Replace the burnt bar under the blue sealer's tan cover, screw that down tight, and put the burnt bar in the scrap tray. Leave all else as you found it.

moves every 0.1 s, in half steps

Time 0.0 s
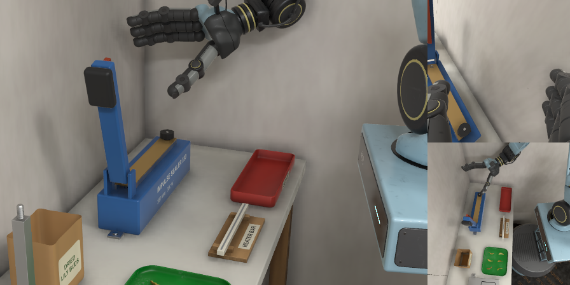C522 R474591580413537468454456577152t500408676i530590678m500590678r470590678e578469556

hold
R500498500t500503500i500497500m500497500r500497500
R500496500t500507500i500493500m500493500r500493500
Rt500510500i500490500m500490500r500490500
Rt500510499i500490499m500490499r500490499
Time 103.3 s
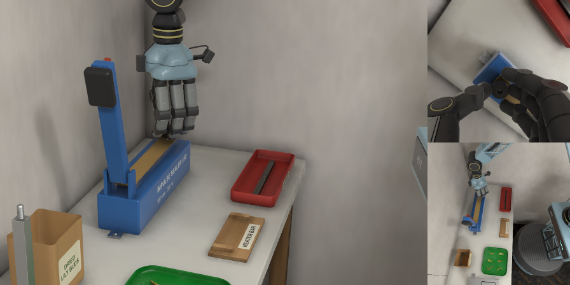C522 R479627581500600500534500406024t500477675i530512676m500525679r470513676e565484560

R499502502500602500500
R500502500500602500500m500484495
R500500500502602499500
R500500500502602499500
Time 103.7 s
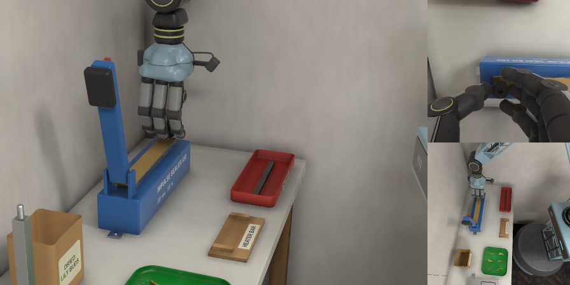C522 R480627581500600500462500408024t500478675i530512676m500525679r470513676e561481552

R499502502502604499500
R499502502500604500500
R499502502500602500500
R499502502502602499500
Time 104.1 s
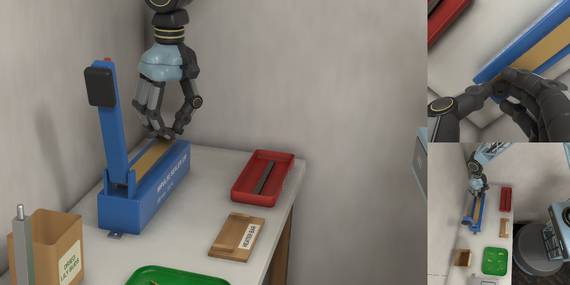C522 R480627580500600499409499458024t500478675i530512676m500525679r470513676e556480544

R499502502502602499500
R501502502502602499500
R501502502500604500500
R501502502500604500500
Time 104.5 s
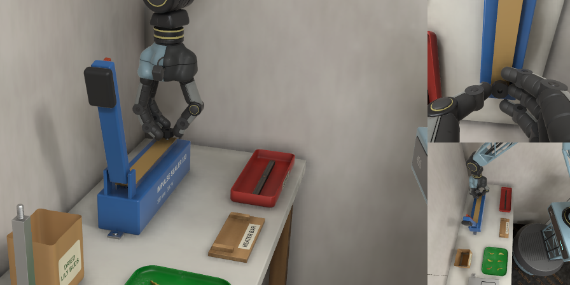C522 R479627580499600500405500531024t500477675i530512676m500525679r470513676e551479535

R501502502501602498500
R501502502501602498500
R501502502502602499500
R503502503502604499500
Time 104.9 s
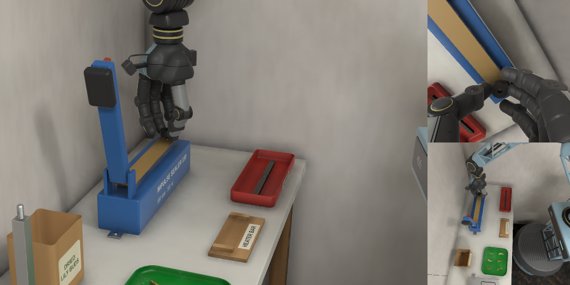C522 R479627579500600500450500587024t500477676i530512676m500525679r470513676e546479527

R503502503501604498500
R503502503501602498500
R503502503501602498500
R504502501500602500500e477510469
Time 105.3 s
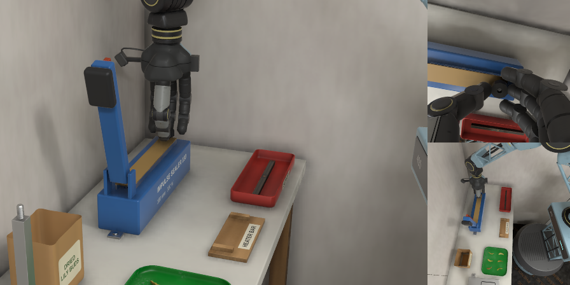C522 R478627580500600500522500598024t500477676i530512676m500524679r470513676e540481519

R504502501500602500500
R504502501501602498500
R504502501501604498500
R504502501501604498500
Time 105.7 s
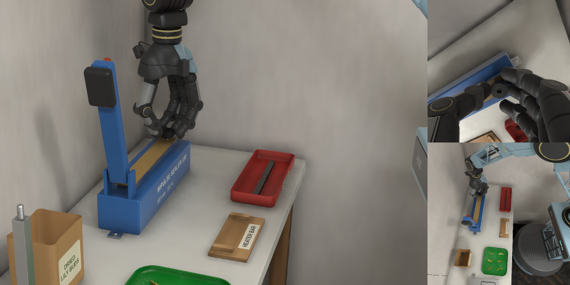C522 R478627580499600500583501556024t500476676i530512676m500524679r470513676e536483512

R504502501501602498500
R502502501501602498500
R502502499500602500500
R502502499500602500500
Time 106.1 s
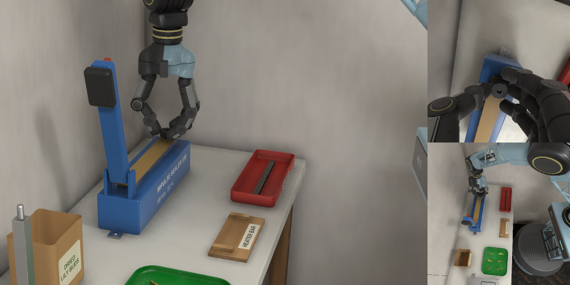C522 R479627580499600500599501486024t500476676i530512676m500524679r470513676e530487504

R502502501501600498500
R502502501501598498500
R500502500502580499500
R500502500500554500500
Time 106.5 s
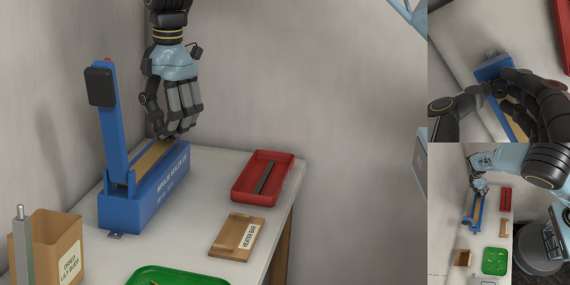C522 R479627580500600500572500430024t500477676i530512676m500524679r470513676e524493496

R500500500500536500500
R500502500500532500500
R500502500500532500500
R500502500500532500500
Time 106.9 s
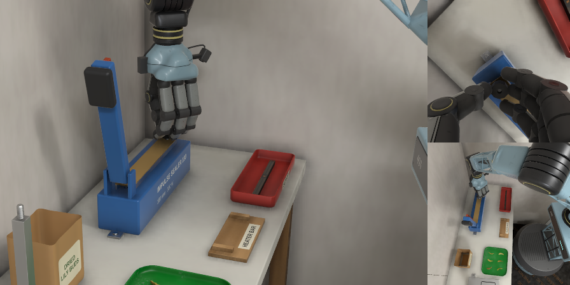C522 R479627580500600500553500415024t500477676i530512676m500524679r470513676e522495493

R500502500500530500500e466540458
R500500500500522500500e463546453
hold
hold
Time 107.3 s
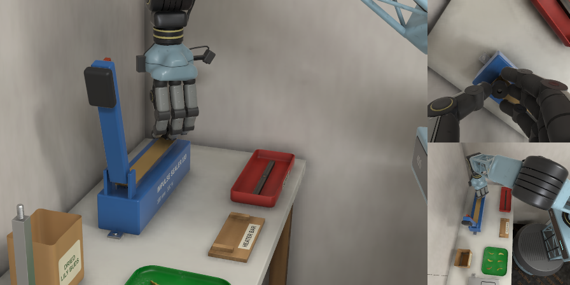C522 R479627580500600500542500409024t500477676i530512676m500524679r470513676e517501487

hold
Rt500507498m500487496e494508492
R500500500500492500500t500503499m500495499
R498502499500460500500t500499500m500501500e503496503
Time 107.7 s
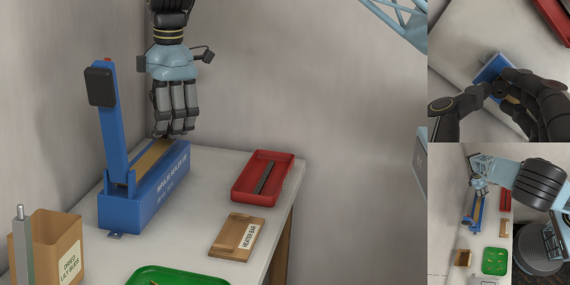C522 R479627580500600500546500411025t500476676i530512676m500525679r470513676e516502486

R498502499500426500500i500501500r500501500
R498502499500408500500t500499500i500502500r500502500
R498500499500402500500m500501500
R501498498500402500500t500498500i500503500m500502500r500503500
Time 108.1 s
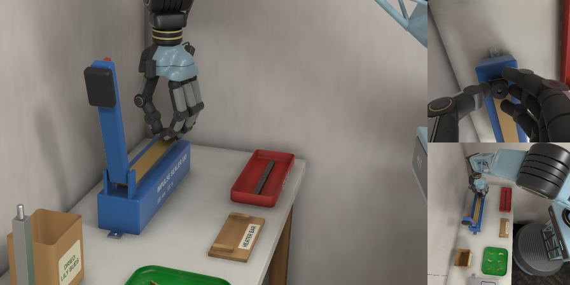C522 R479627580500600500591500458028t500475676i530513676m500526679r470515676e520497491

R501498498500402500500t500494500i500508501m500505500r500508501
R501500498500402500500t500492499i500513501m500504499r500511501
R501500498498402499500t500494500i500512502m500502499r500511502
R501498498498402499500t500498500i500508501m500499499
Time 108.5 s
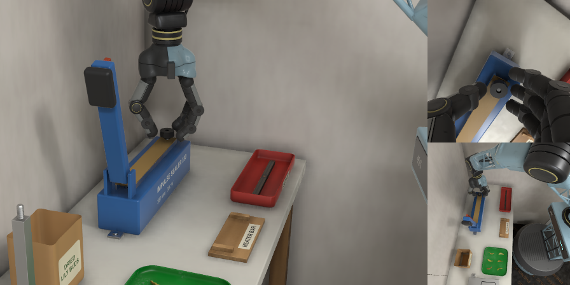C522 R479627580501600500596499528038t500468676i530525677m500530678r470525677e526490499

R500498500500402500500t500501500i500504501r500504501
R500498500499400502500
R502500499498398499500t500501500
R502500499498398499500i500501500
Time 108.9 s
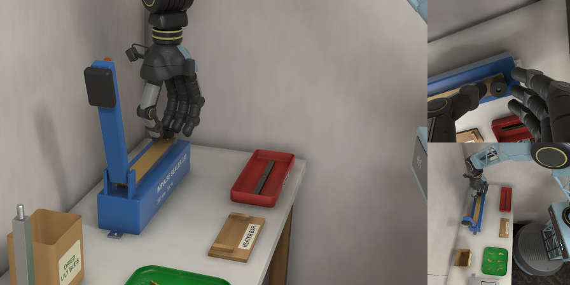C522 R479627580501600500553500585037t500469676i530528678m500529678r470528678e532485508

R502500499500398500500
R502500501499398502500
R502500501498398499500
R502500501498400499500e522490535
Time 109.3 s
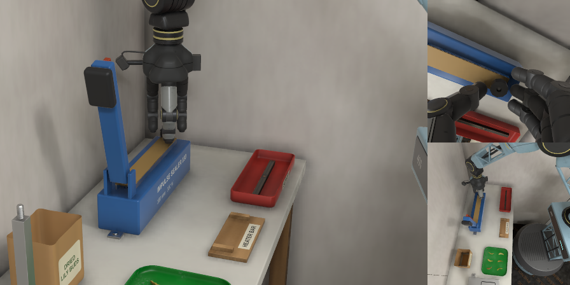C522 R479627580500600500481500598036t500469676i530528678m500529678r470528678e538482516

R502500501498400499500
R502500501500398500500
R501500502499398502500
R502498501498398501500
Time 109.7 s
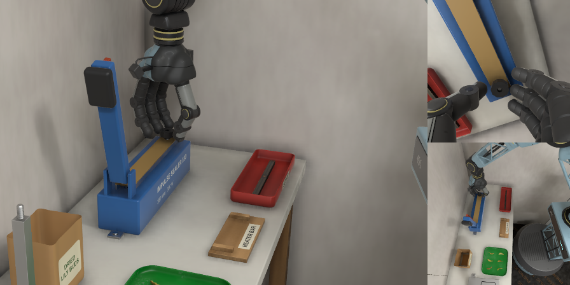C522 R479627580500600500420500560036t500469676i530528678m500529678r470528678e543480523

R501498502498398499500
R501500502500398500500
R499502502500398500500
R499500502498398499500
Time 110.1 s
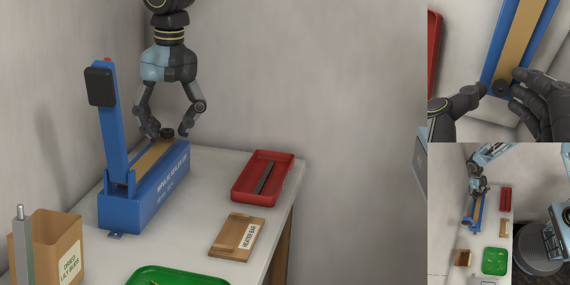C522 R480627580500600501400500490036t500469676i530528678m500529678r470528678e548479532

R499500502498398499500
R499500502500398500500
R499498502499398502500
R500500500498398499500
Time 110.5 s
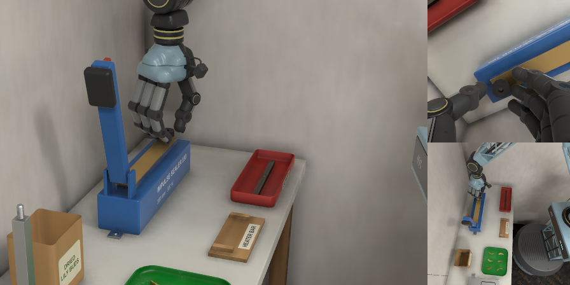C522 R479627581500600500433500425036t500469676i530528678m500529678r470528678e553479540

R499500502498400499500
R498500501499400502500
R498500501499398502500
R498500499500398500500
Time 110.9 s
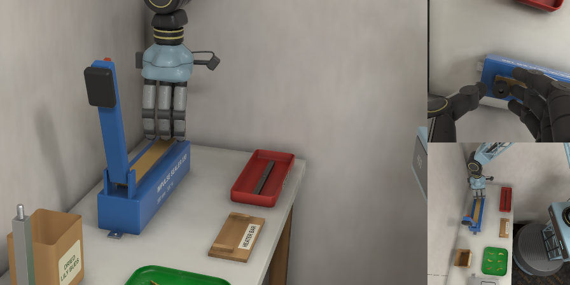C522 R479627581500600500501500400036t500469676i530528678m500529678r470528678e558481548

R498500499500398500500e518508532
R498498499500398500500
R500500500498398499500
R498500499498398499500
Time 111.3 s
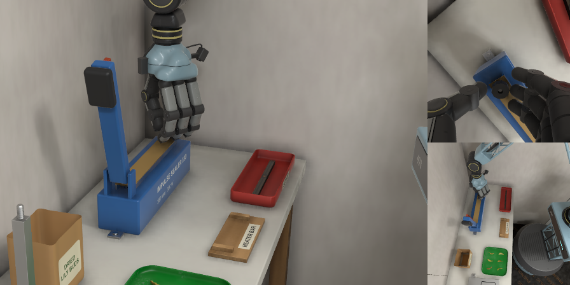C522 R479627581501600500568500427036t500469676i530528678m500529678r470528678e562483555

R498500499499408502500
R501500498499444502500
R501500498500480500500
hold
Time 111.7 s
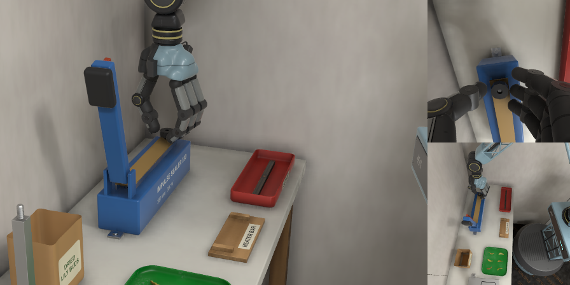C522 R479627581500600500589500455036t500469676i530528678m500529678r470528678e565484560

hold
Rt500502500i500498500m500498500r500499500
R498498499500502500500t500505500i500495500m500494500r500495500
Rt500508500i500491500m500491500r500492500
